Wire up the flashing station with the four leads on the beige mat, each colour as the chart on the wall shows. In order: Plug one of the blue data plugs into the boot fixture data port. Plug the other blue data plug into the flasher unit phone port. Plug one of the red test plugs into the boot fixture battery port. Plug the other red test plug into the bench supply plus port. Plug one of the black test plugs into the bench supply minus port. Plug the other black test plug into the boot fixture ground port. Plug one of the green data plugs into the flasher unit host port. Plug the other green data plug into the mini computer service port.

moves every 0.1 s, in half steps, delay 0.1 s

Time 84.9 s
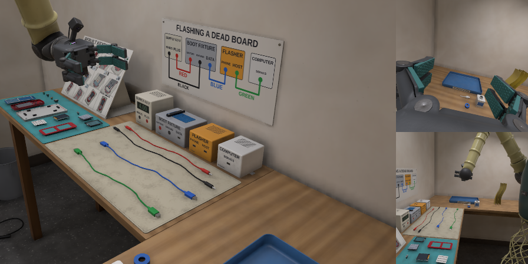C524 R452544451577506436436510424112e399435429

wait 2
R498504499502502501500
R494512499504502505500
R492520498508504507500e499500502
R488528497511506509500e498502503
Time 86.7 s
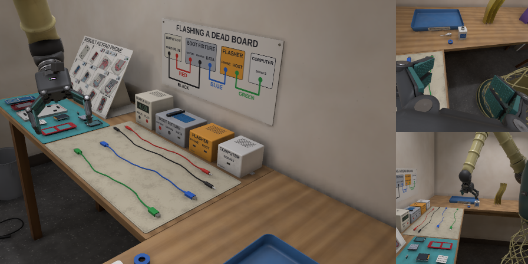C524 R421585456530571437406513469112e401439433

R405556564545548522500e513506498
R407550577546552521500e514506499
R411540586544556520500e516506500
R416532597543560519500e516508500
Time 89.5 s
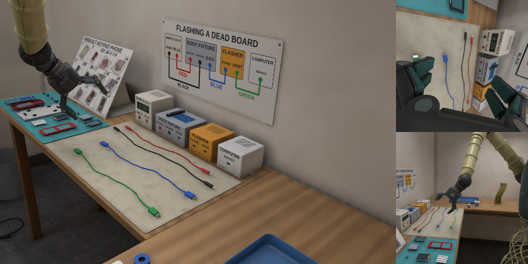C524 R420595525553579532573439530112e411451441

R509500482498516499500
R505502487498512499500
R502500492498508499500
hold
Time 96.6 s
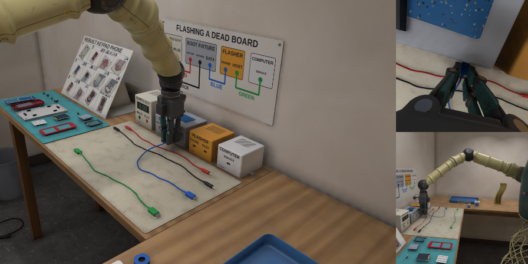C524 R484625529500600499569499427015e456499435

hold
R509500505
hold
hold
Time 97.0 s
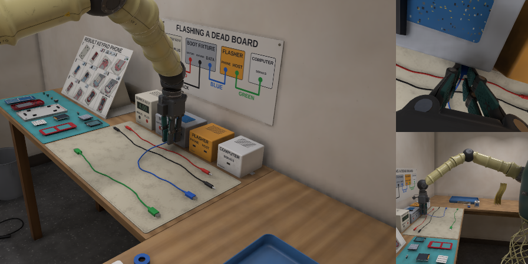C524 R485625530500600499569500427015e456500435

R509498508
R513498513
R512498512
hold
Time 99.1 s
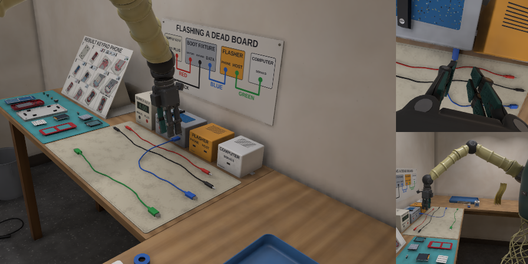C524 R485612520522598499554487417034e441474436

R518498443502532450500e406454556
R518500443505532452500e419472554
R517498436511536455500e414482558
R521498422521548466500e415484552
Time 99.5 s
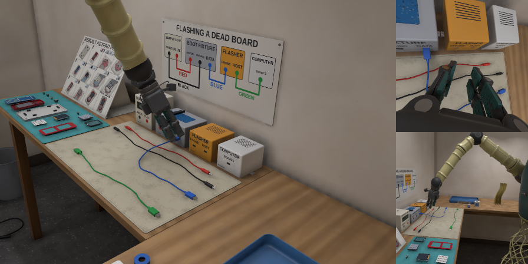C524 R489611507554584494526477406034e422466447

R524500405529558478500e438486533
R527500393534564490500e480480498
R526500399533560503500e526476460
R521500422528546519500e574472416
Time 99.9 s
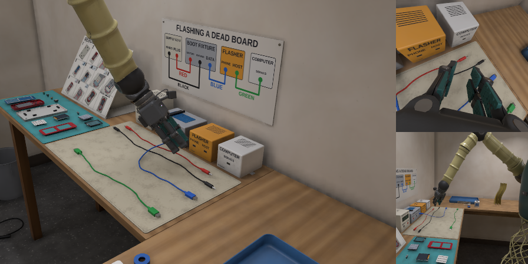C524 R493610489561578488487494401034e415463450

R515500444524532531500
R513500452520528533500e611486373
R510502457517524534500e595496384
R507502462516522535500e592508382
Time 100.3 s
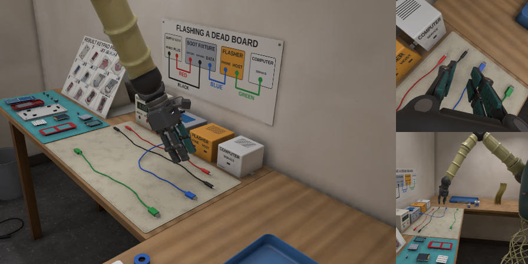C524 R497611475542590488459507409034e434458429

R508502463516520535500
R510510460516522535500
R513526454515524537500
R510536460513522533500
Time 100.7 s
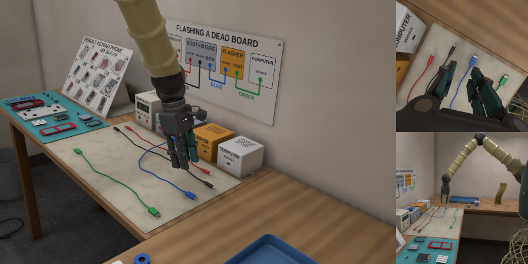C524 R498612466517598494443505418034e453462403

R505540475509516520500
R501532491505510508500
R497516501
R497502501500500500500
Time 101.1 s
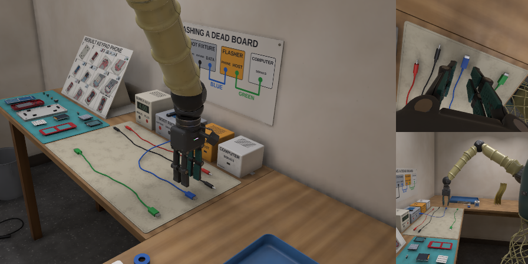C524 R500621460500600500432500427034e465473388

hold
hold
R496516502500500500493
R493532503
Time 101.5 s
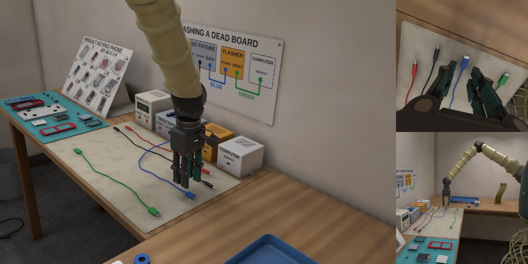C524 R500621460500600500432500427034e465473388

R495540501
R497538501
R497530501
R499520502
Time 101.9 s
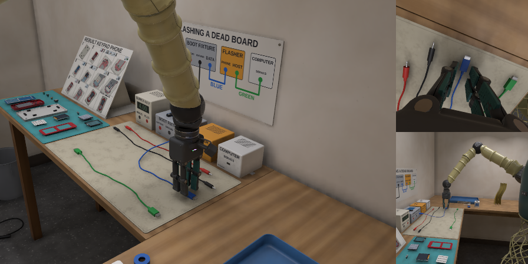C524 R499629460500600500432500427027e467478392

R497510501
hold
hold
R498504499500502500473
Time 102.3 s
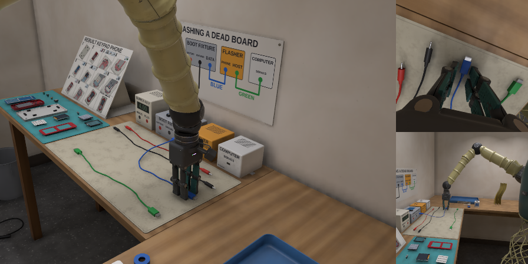C524 R499631461500600500432500427027e467479393

hold
hold
hold
hold
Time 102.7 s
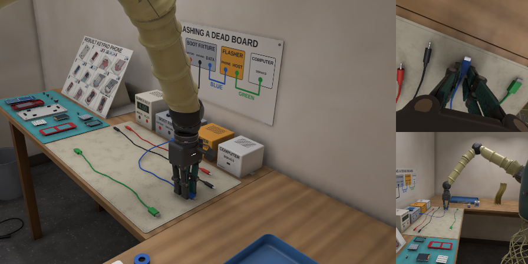C524 R499631460501600499431500427015e467478393

hold
R501482503
R501458503502494501500
R495434509500478500500
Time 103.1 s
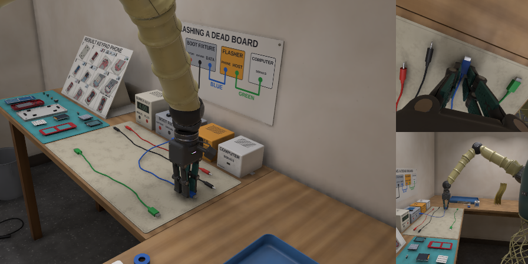C524 R499628461501600500432500427015e467478393

R489424519500458500500e490470471
R480440542498444499500e496488488
R473466561498436499500e504510505
R472488567498434499500e509522520
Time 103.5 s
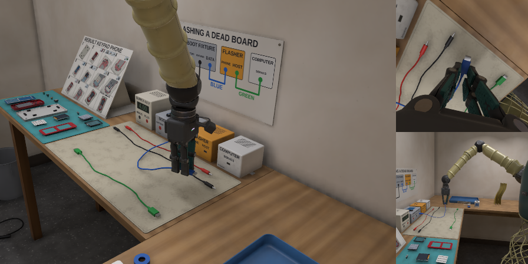C524 R496615467501600500460500409015e465472387

R473498565500434500500e511528525
R472500562500434500500e509528524
R472500562500434500500e508530526
R471498564500434500500e506528529
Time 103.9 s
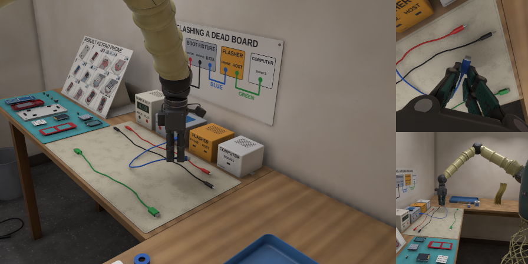C524 R490614481501600499509499400015e467478392

R471500569502434501500e505530534
R472508574502436501500
R475518573500440500500
R488538558501458498500
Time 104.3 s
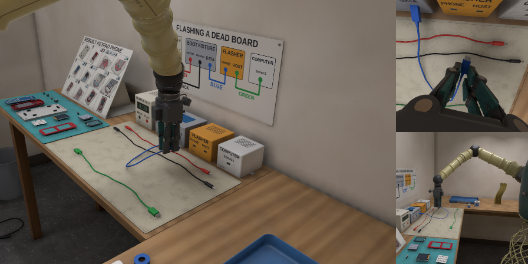C524 R484616498500600499559499420015e468487403

R504550540503474499500
R516540524
R520520517
R513506513
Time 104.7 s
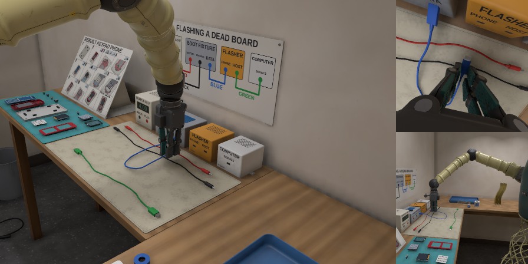C524 R486624505500600500568500427015e469495409

R505502508
R502500504
hold
hold
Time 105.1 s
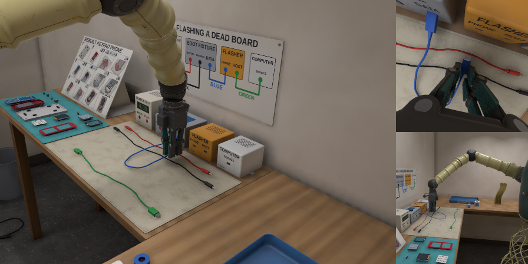C524 R487625506500600500568500427015e469497410

hold
R516498512
R532498524
R538500530
R534502529
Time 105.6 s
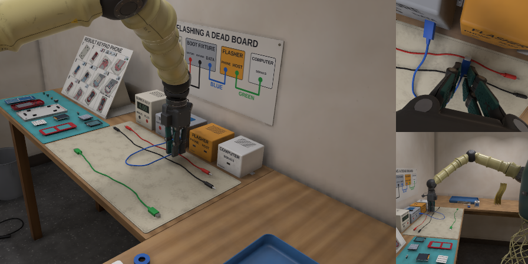C524 R492625510500600500568500427015e469500413

R523500523
R516498516
R513498513
R513498513
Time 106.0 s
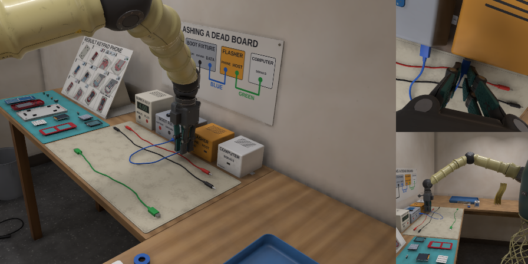C524 R497625514500600500568500427015e469504416

hold
hold
hold
R513498510
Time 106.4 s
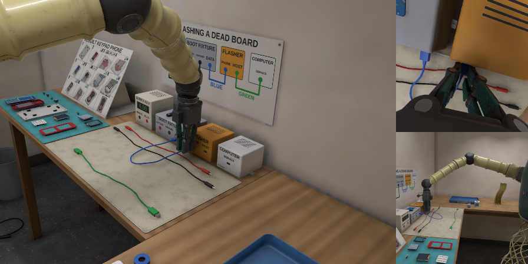C524 R497625515499600499568500427015e469505417

R517498515
hold
hold
R505498503
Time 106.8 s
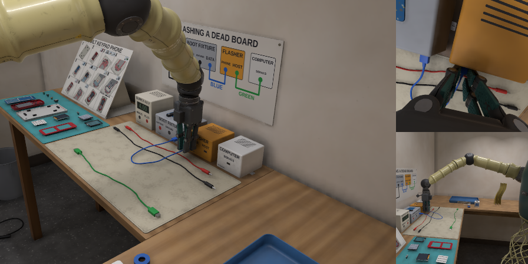C524 R498625516499600499568500427015e469506418

R499498497
R498498496
hold
hold
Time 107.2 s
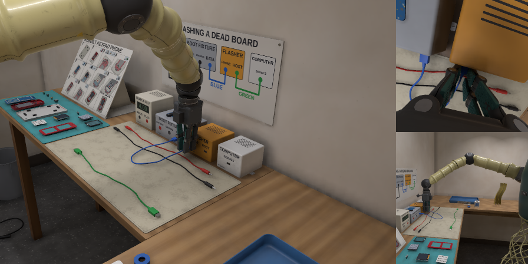C524 R498625516500600500568500427015e469505417

R498496499500500500519
hold
hold
hold
R496490495
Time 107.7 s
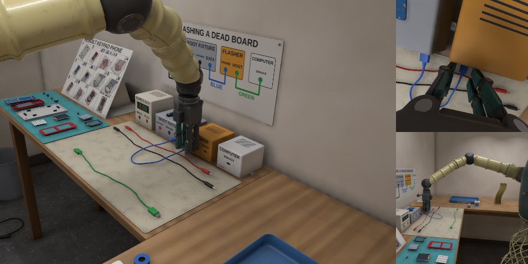C524 R498624515500600500568500427034e469505416

R494470487
R497456477501512494500
R504458470504536489500e487434476
R511470467509556485500
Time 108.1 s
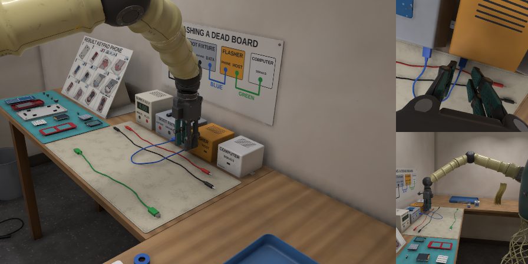C524 R498618512503600501563499422034e468495412

R516482470513564482500
R520490470513568487500
R519494472510568495500
R521496473512570500500
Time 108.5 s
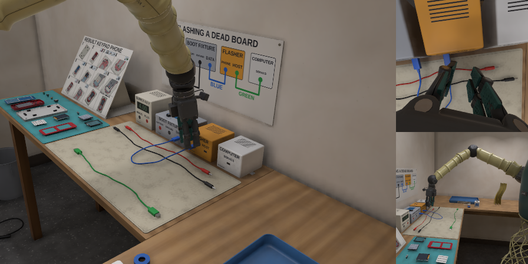C524 R501615506515599506526502403034e464486411

R521498473510570503500
R520500470507570509500e492488505
R519504472505568515500
R518510474502566520500
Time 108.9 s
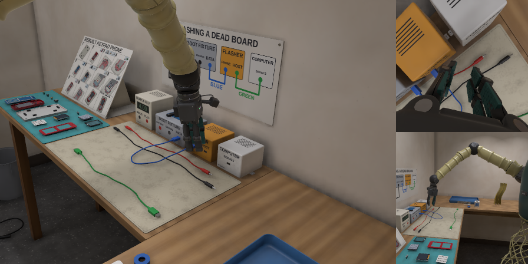C524 R506615499515599504473508404034e462481411

R519516472498562522500
R517522475498548520500
R511524486498528511500
R501520494498514503500
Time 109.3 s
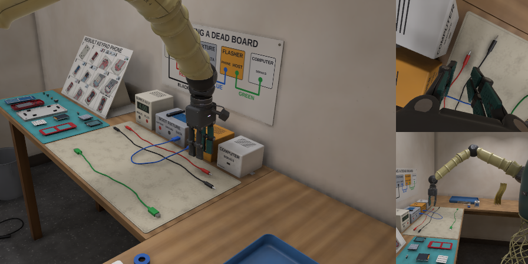C524 R510619493501600501431501427034e466488409

R498508499
R500500500
hold
hold
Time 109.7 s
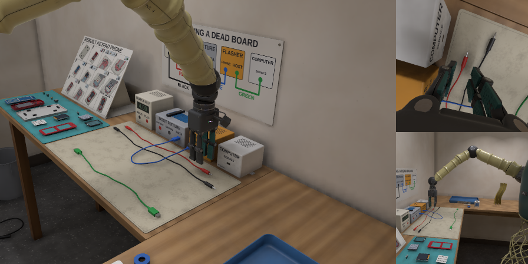C524 R510621493500600500429500430034e466488409

R499516502500502500488
R499530502
R500540500
R500538500
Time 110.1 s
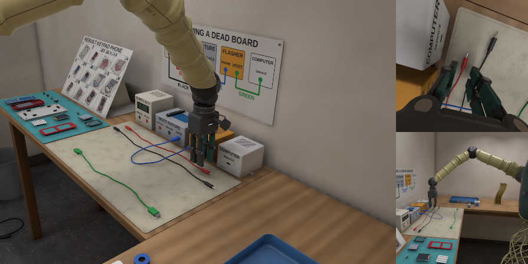C524 R511625493500600500428500430022e467492411

R499530502
R497520501
R497508501
hold
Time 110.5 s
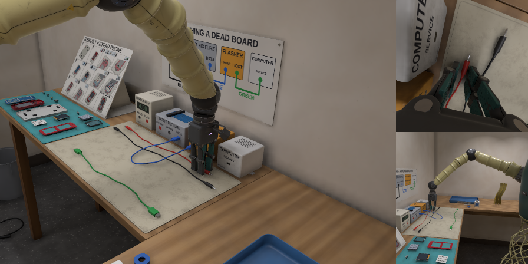C524 R511631493500600500428500430022e467495412

R500504500
R500504500500502500478
hold
hold
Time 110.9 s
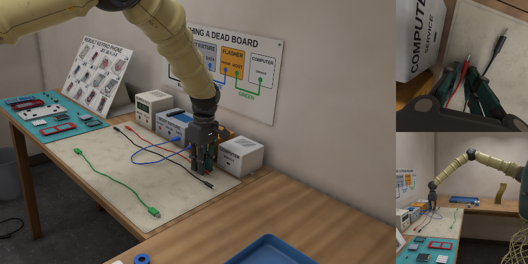C524 R511631493500600499428500431010e467495413

hold
hold
hold
hold
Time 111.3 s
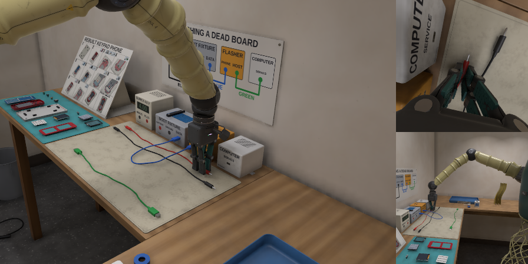C524 R511631493500600499428500431010e467495413

hold
R500480500
R498456499500496500500
R485428493500482500500e491450472
R468420483500464500500e491440457
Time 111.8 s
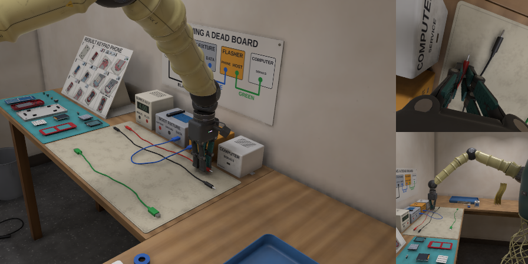C524 R510625493500600499430500429010e467489409

R441438467500448500500
R417472452500438500500
R412492449498434499500
R413498450497432501500
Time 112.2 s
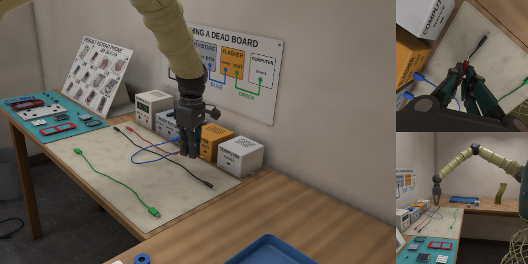C524 R499615486501600501458501409010e466480400

R416500454497432501500
R417500452499432502500
R417500452499432502500
R414500453499432502500
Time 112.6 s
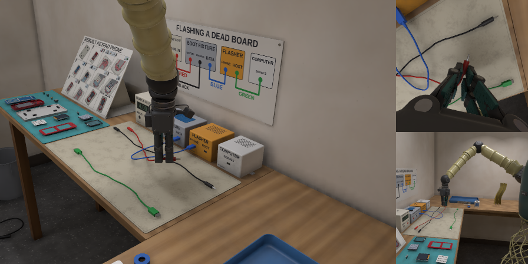C524 R481615476501600500507500400010e466474389

R405500468497432501500e495484481
R400500491497436501500e490486508
R420500543500448500500
R450500591500462500500
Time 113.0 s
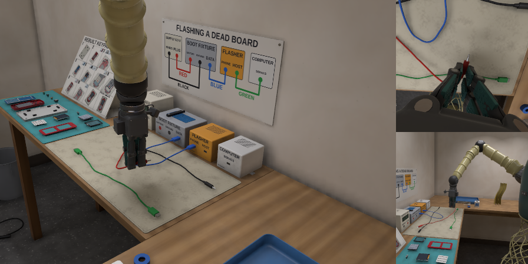C524 R459614470501600500559499419010e465472388

R472502621499480502500
R482502627
R485498626
R486498629
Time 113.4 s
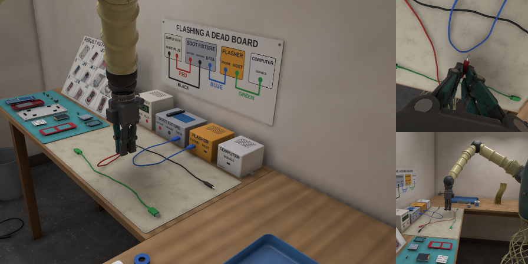C524 R453615495500600499569499427010e461478408

R487500627
R487502627
R490510625
R494522615
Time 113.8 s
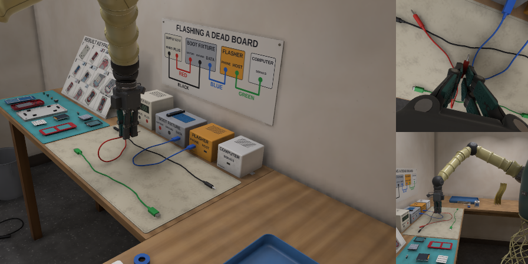C524 R450615523500600499569499427010e455488429

R506542583
R517554545
R522540522e497536524
R520516514e497516512
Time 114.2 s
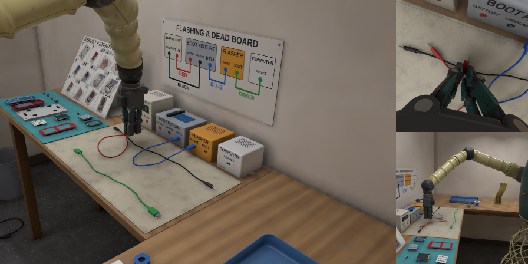C524 R451624538500600499569499427010e453499439

R513502510e499508506
R508500507e499504502
hold
R502500501
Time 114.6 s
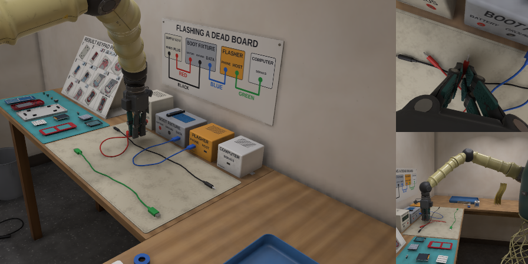C524 R454625540500600500569500427010e452501440

hold
hold
hold
hold
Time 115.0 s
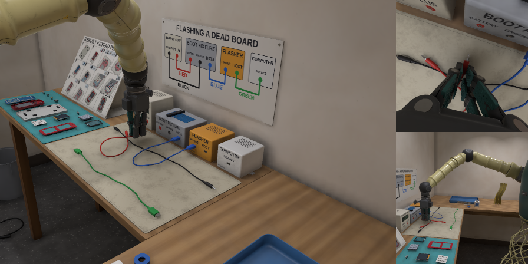C524 R454625540500600500569500427010e452501440

R514500511
R531500523
R536500529
R534500529
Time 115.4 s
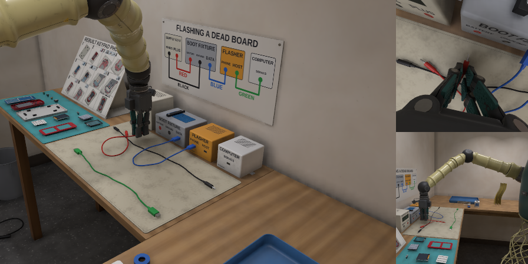C524 R458625543500600500569500427010e452505442

R526500523
R519500516
R515498514
R512500512
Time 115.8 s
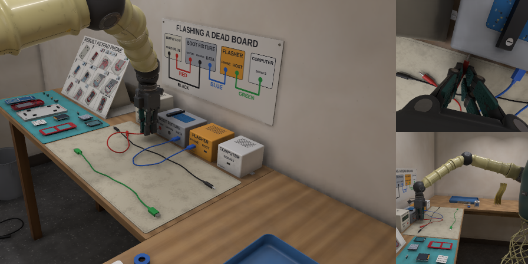C524 R463625548500600500569500427010e452508444

R512500512
R513500513
R515500514
R515500514
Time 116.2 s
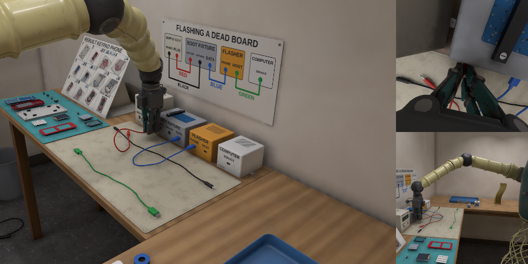C524 R465625550500600499568499427010e451511446

R516500512
hold
hold
hold
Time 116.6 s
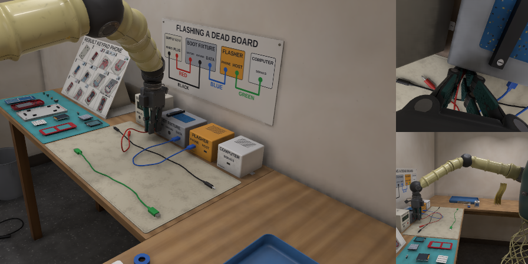C524 R466625551499600499569499427010e451512446

hold
hold
R503500502
R497500498
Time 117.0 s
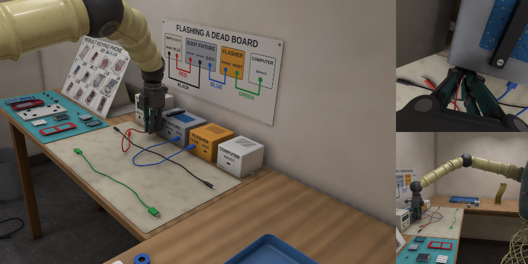C524 R466625551500600499569500427010e451512446

R496500495
hold
hold
R497498498499500502524
hold
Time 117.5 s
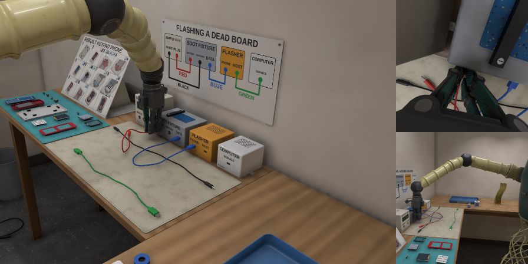C524 R466626551501600500569500427010e451511445

hold
hold
R495490497
R486472492
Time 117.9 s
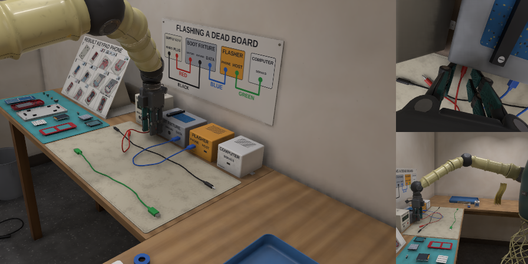C524 R466625550500600500569500427034e452510445

R476460490500490500500
R464462490500468500500
R457472493500450500500e499472490
R456482499500440500500e498484496
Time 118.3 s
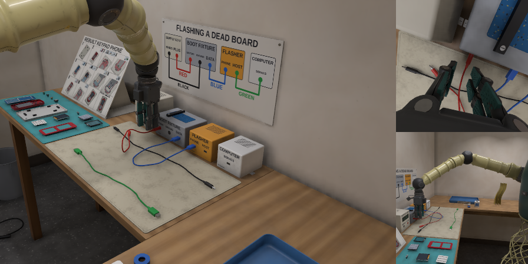C524 R460618548500600500579500439034e452503442

R455492501498436499500
R457498502498434499500
R458504503500436500500
R461510502500442500500
